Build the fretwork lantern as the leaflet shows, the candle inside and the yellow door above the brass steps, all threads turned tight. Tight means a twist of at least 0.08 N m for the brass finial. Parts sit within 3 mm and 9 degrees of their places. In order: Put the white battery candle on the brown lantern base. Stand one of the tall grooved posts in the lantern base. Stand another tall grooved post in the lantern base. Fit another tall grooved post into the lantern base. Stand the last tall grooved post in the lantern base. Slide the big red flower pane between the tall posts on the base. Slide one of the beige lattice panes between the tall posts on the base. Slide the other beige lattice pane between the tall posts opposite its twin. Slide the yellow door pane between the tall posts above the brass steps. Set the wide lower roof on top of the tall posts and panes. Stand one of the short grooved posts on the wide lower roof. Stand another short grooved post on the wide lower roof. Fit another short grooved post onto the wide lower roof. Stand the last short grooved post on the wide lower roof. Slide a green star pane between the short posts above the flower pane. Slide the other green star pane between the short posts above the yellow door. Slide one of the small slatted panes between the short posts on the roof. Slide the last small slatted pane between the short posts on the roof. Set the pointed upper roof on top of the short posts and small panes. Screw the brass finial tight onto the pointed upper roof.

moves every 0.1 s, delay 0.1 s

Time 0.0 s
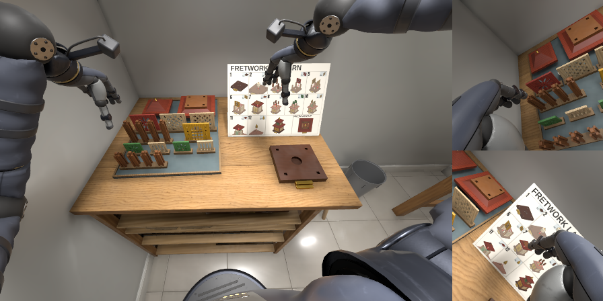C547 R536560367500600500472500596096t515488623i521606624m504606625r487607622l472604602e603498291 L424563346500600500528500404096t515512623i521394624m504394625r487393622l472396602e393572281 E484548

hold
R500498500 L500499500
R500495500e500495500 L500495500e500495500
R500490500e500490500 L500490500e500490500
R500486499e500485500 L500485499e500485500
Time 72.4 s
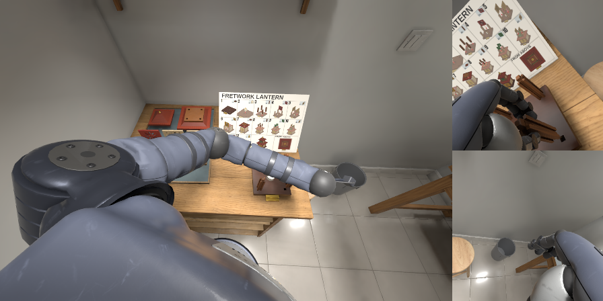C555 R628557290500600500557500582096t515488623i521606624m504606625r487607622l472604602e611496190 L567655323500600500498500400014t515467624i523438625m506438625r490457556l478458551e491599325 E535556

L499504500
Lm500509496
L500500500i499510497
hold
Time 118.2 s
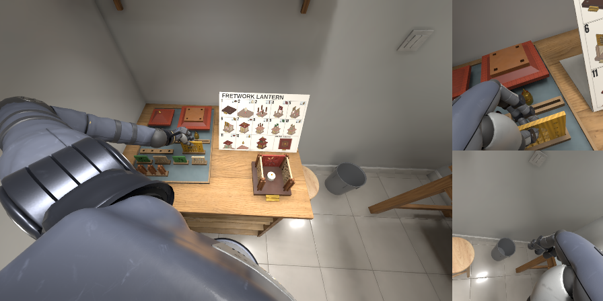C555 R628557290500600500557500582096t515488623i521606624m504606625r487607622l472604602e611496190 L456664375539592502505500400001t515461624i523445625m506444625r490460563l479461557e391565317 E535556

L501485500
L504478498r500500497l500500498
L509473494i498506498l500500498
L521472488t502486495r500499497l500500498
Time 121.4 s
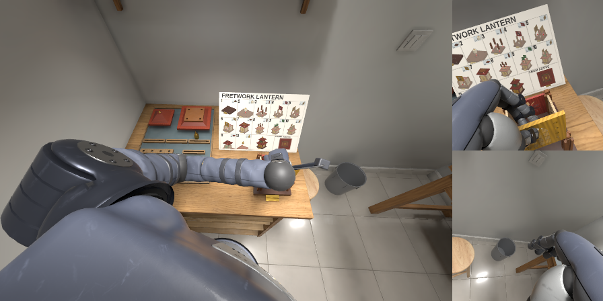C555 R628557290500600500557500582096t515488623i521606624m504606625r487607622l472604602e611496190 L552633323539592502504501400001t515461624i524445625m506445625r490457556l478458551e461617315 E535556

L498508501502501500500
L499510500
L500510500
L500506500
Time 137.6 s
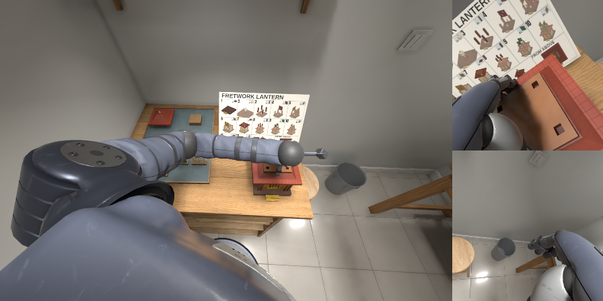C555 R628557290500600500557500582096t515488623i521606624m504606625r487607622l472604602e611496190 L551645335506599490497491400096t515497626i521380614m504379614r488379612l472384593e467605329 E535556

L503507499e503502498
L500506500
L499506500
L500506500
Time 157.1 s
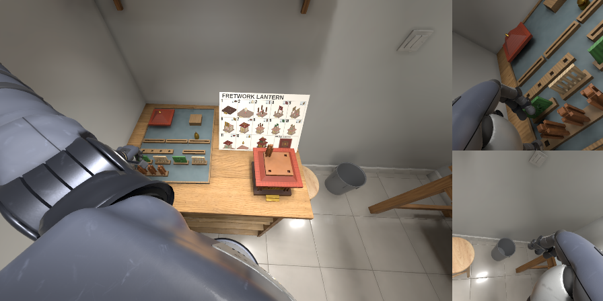C555 R628557290500600500557500582096t515488623i521606624m504606625r487607622l472604602e611496190 L401660344480598501499500400035t515479624i524428625m506428625r490460566l479460559e391536318 E535556

hold
L500508500
L500517501
L500521501
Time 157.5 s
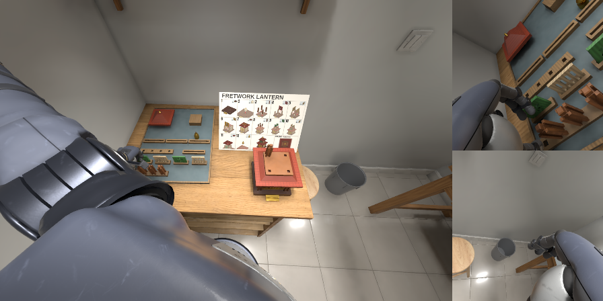C555 R628557290500600500557500582096t515488623i521606624m504606625r487607622l472604602e611496190 L401662344480598501499500400035t515479624i524428625m506428625r490460566l479460559e390537318 E535556

L500521501
L500519500
L500515499
L500509499
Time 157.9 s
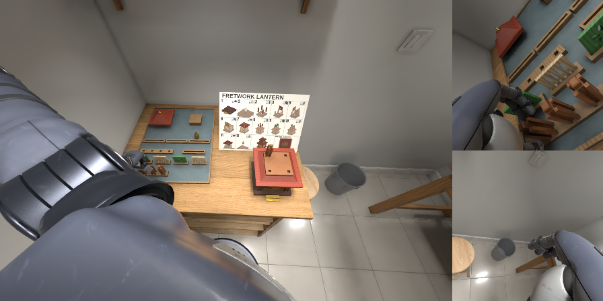C555 R628557290500600500557500582096t515488623i521606624m504606625r487607622l472604602e611496190 L401671344480598500499500400035t515479624i524428625m506428625r490460566l479460559e390546318 E535556

hold
hold
Lt500496500i500504500m500504500
Lt500488500i500511500m500512500
Lt500496500i500504500m500503500
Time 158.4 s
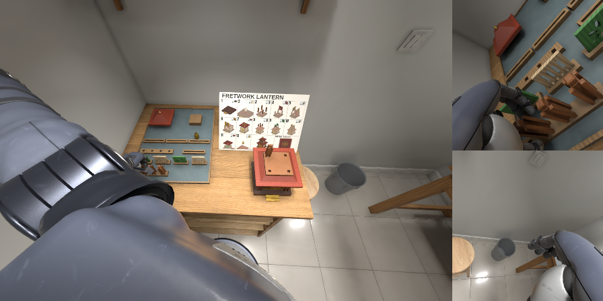C555 R628557290500600500557500582096t515488623i521606624m504606625r487607622l472604602e611496190 L401673344480598501499500400034t515478624i524429625m506429625r490460566l479460559e390548318 E535556

Lt501492498i499503499m500503498r500500499l500500499
Lt500498500i500503500m500504500r500500501l500501500
Lm500504500
Lt500504501m500500501r500500501
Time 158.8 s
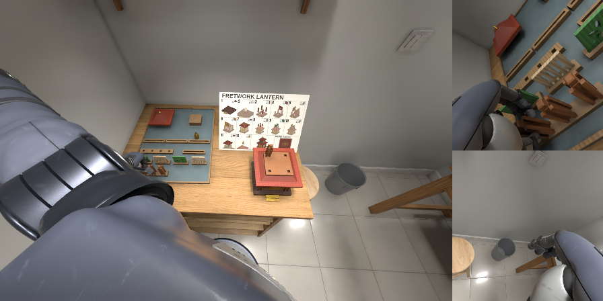C555 R628557290500600500557500582096t515488623i521606624m504606625r487607622l472604602e611496190 L401672344480598501499500400018t515469624i523436625m506436625r490460566l478461559e390548318 E535556

Lt501494498i499502499m500501499r500500499l501500500
L500500500t502483495i499505498m500506497r500500497l501499498
Lt502476491i498510496m499511495
L500499500t502479492i498512496r500500497l501500497
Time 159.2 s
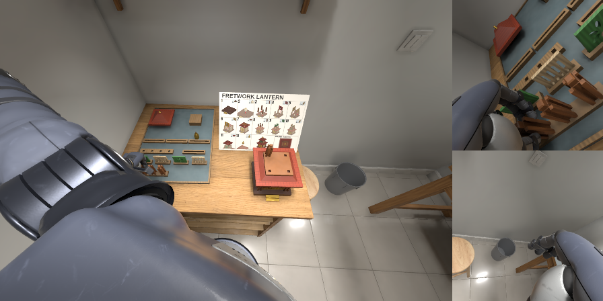C555 R628557290500600500557500582096t515488623i521606624m504606625r487607622l472604602e611496190 L401672344480598501499500400015t516468624i524437625m506438625r490460565l479461559e390548318 E535556

L500493500t502479492i498513495m499512495r500500497l501500498
L500485500r500500497l500500498
L500476500i499513496r500500497l500500498
L501468500t501480493m500510496r500500497l500500498
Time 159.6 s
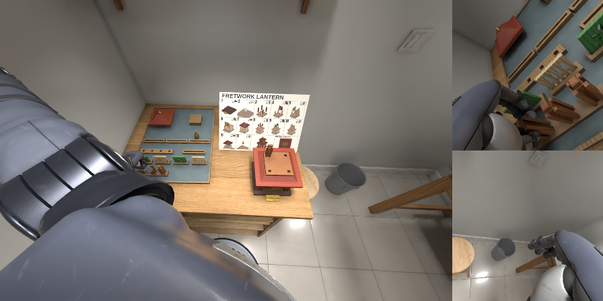C555 R628557290500600500557500582096t515488623i521606624m504606625r487607622l472604602e611496190 L401669344480598501499500400013t515467623i523438625m506439624r490460562l479461556e390545318 E535556

L504458501
L507452502t501481493i498510496r500499497l500499498
L512459504t502482494i498509497m500509496
L518470506t502484494i498508497l500499498
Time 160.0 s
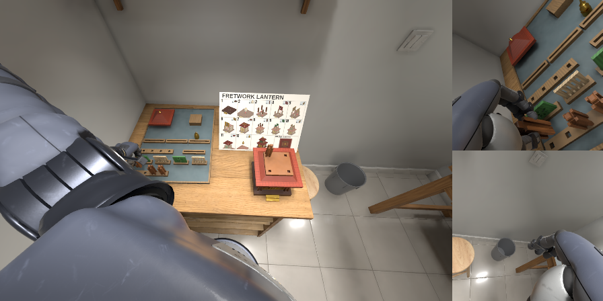C555 R628557290500600500557500582096t515488623i521606624m504606625r487607622l472604602e611496190 L402652344480598501499500400013t515467624i524439625m506438625r490460559l479460553e392528317 E535556

L527480509t502484495m499508497r499499499
L535487512t501485495l500499499
L543489514t501484495r500498499
L549488514
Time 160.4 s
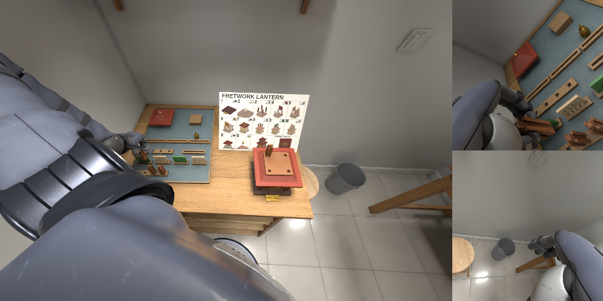C555 R628557290500600500557500582096t515488623i521606624m504606625r487607622l472604602e611496190 L413642348480598501499500400014t515467624i523438625m506439625r490459557l478459551e394521317 E535556

L551487512
L552486510
L552486508
L552487506
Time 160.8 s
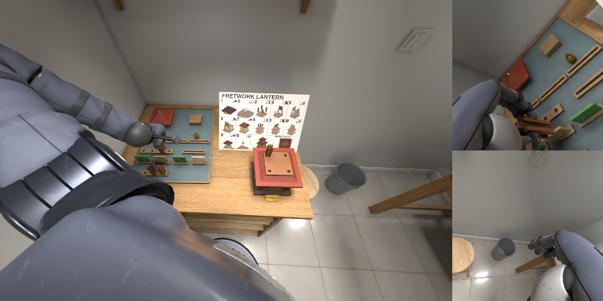C555 R628557290500600500557500582096t515488623i521606624m504606625r487607622l472604602e611496190 L435637353480598500499500400014t515468624i523438625m506439625r490457556l478459551e393528319 E535556

L552488505
L552487503
L552486502
L552486501
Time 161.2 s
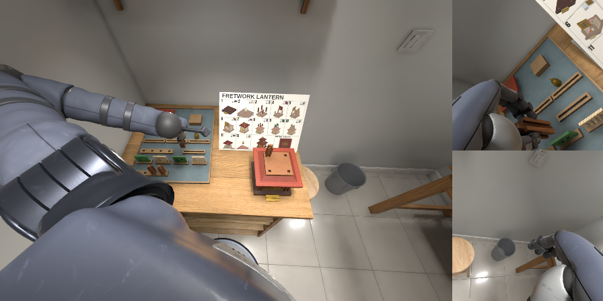C555 R628557290500600500557500582096t515488623i521606624m504606625r487607622l472604602e611496190 L458631355480598500499500400014t515468624i523438625m506439625r490457556l478459551e392554321 E535556

L552487499
L553487498
L554487497
L553487496e559523525
